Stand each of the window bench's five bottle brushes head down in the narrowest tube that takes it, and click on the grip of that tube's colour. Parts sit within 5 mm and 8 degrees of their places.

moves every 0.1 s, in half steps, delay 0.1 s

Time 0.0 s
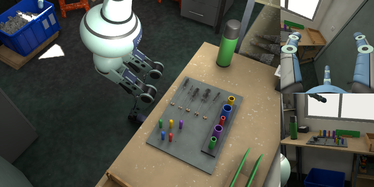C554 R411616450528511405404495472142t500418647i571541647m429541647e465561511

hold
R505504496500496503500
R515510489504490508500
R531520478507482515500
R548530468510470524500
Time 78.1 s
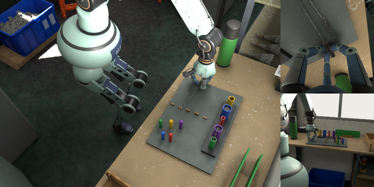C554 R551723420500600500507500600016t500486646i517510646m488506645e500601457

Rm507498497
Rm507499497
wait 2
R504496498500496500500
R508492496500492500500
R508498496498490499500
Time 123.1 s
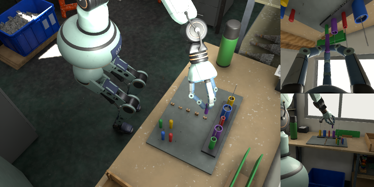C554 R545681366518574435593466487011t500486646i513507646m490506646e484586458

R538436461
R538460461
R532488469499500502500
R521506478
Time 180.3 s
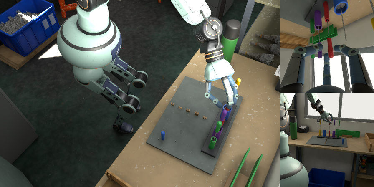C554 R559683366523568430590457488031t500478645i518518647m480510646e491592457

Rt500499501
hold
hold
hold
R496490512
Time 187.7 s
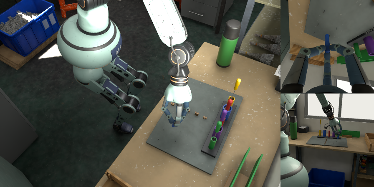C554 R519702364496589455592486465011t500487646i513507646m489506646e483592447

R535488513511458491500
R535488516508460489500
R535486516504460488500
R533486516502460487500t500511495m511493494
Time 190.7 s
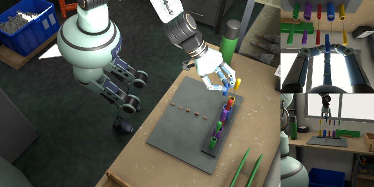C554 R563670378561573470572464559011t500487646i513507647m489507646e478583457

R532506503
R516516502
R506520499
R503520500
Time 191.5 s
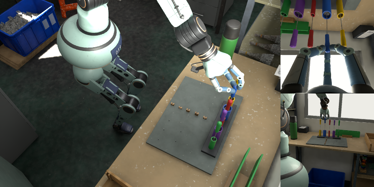C554 R567676378561573470572464559011t500487646i513507647m489507646e482586455

hold
hold
R500508500t501516491i479486486m517489489
R500520500t501522487i473482479m524485482
R500526500t501522486i473482478
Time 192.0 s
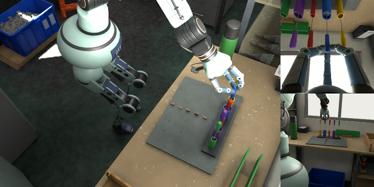C554 R567677378561573470572464559011t500487646i513507646m489506646e482586455

R500526500t501522486m524486482
R499526502t501522487
R500528500502500501500t501521487m525485481
R501528498t500520488i474483480m527484479
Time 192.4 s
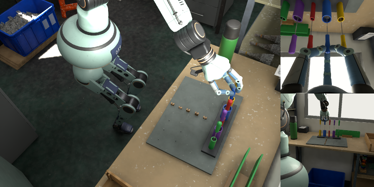C554 R567680378562572469572464560010t500489645i511508646m489507646e483588454

hold
hold
hold
hold
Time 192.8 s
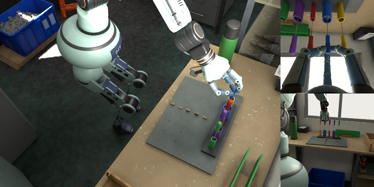C554 R567680378562572469572464560010t500490644i510510646m488507646e483588453

hold
hold
R503516500
R503506500
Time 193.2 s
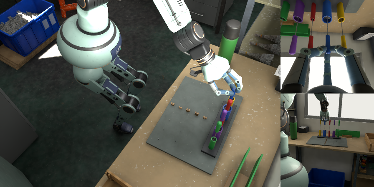C554 R567680378562572469572464560010t500490644i510510646m488507646e483588453

R503500500
R503494500
R502494501
Rt500520488i473483479m526485481
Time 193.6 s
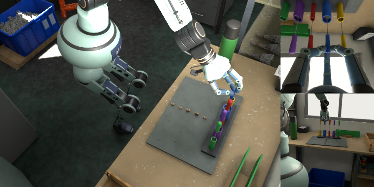C554 R567679378561573470572464559009t500489645i511509646m489506645e483587454

hold
hold
R500502500
R500504500
R500504500
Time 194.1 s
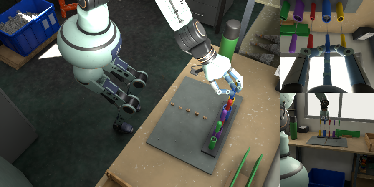C554 R567679378561573470572464559009t500489645i511509646m489506646e483587454

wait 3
Rt500516491i479487485m520489487
Rt500505497i492495496m507496496
Rt500499500i501500500m499500500
Rt500497500i502501500m497501500
Rt500495500i504502500m496502500
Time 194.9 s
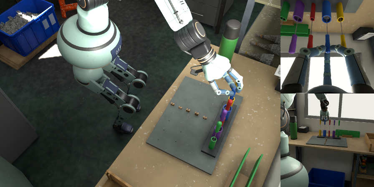C554 R567679378561573470572464559013t500487645i513510647m487507646e483587454

Rt500490501i508503500m492505500
Rt500490501i508503500
Rt500494501i505501500
hold
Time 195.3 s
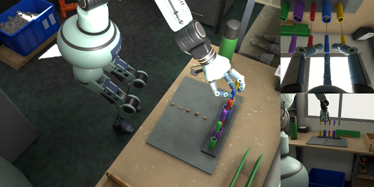C554 R567680378561573470572464559031t500476646i520513646m479512646e483587454

hold
hold
hold
hold
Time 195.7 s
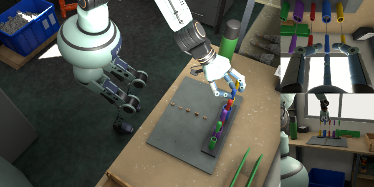C554 R567680378561573470572464559032t500476646i521512646m479512646e483587454

R490490503
R479480509
R459470520
R442466529
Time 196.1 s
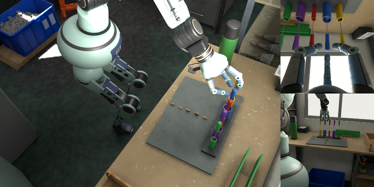C554 R564677379561573470572464559032t500476646i521512646m479512646e481585455

R438466531
R443474528
R459486520
R473492513
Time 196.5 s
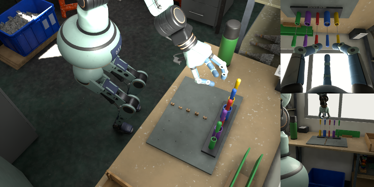C554 R551670386561573470572464559032t500476646i521512646m479512646e473577463

R486496509
R492498504
hold
hold
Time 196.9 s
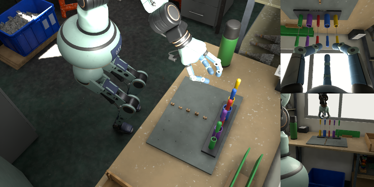C554 R548669387561573470572464559032t500476646i521512646m479512646e470574466

R500500500
hold
hold
hold
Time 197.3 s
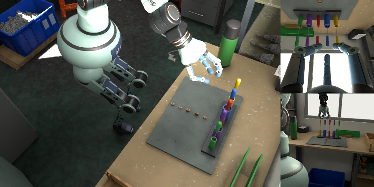C554 R548669387561573470572464559032t500476646i521512646m479512646e470574466

hold
hold
hold
hold
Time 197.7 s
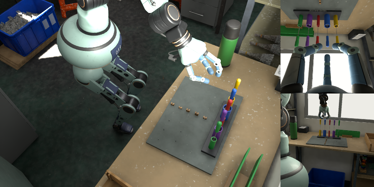C554 R548669387561573470572464559032t500476646i521512646m479512646e470574466

done
